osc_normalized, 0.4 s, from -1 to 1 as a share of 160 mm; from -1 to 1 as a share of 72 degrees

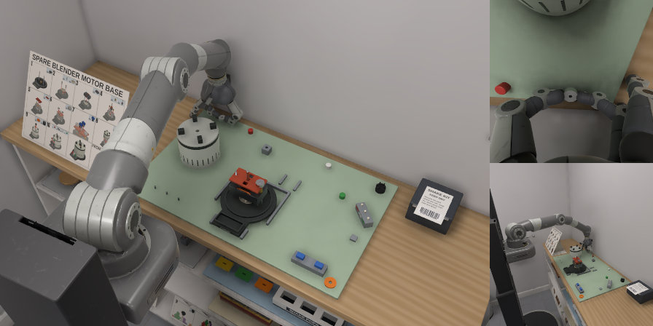R 805 161 17, 7 0 -100, 9 100 0, 19, tips 0 -24 158, 30 104 172, 0 19 159, -30 103 172. Base. Camera -338 -505 1197, 61 31 -73, 43 -90 -2

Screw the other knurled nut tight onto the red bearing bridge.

[-0.060, -0.064, 0.402, -0.001, -0.002, -0.037, 0.94, 0.000, 0.000, 0.000, 0.000, -0.007, 0.004, 0.000, 0.000, 0.000, 0.000, -0.009, 0.005, 0.000, 0.000, 0.000]
